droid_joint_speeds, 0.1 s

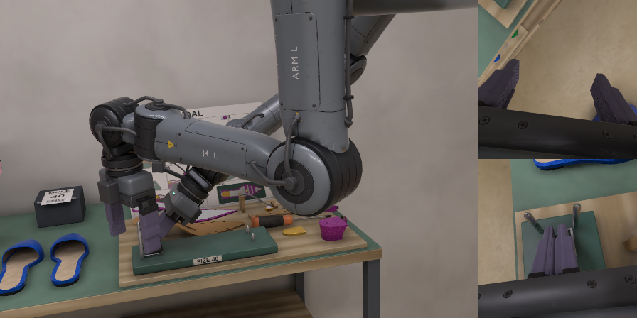R joints 40 11 -86 64 -9 -20 -127, 516 96 66, 46 53 -71, 77 -64 2, 4. L joints -7 -1 -1 109 13 -100 71, 395 239 152, 4 -6 -100, -99 13 -5, 94. Torso joints 664. Base. Camera -291 793 504, 60 -76 -25, -79 -61 -7

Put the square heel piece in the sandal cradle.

[-0.01, 0.00, -0.01, 0.00, 0.03, 0.00, -0.01, 0.84, 0.00, 0.00, 0.00, 0.00, 0.00, 0.00, 0.00, 0.00, 0.000, 0.000, 0.000, 0.00]
